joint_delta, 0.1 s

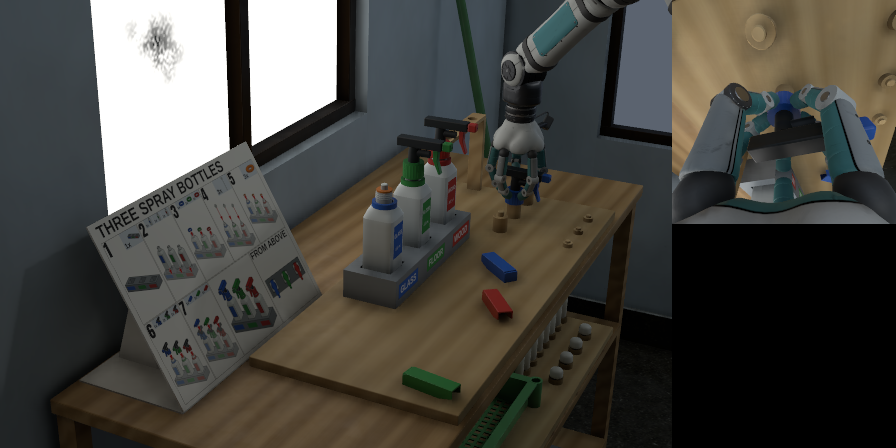R joints 32 50 83 -1 46 -141, 589 -328 77, 0 -1 -100, -34 94 -1, 28, tips 0 -22 146, 22 -6 146, 13 18 147, -13 17 146, -22 -6 146. Torso joints 674. Base. Camera -51 1645 882, 43 -81 -40, -88 -47 1

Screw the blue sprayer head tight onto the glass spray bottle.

R498471507500522501485t500525484i467509477m478472475r521473475l534509475 B500500500
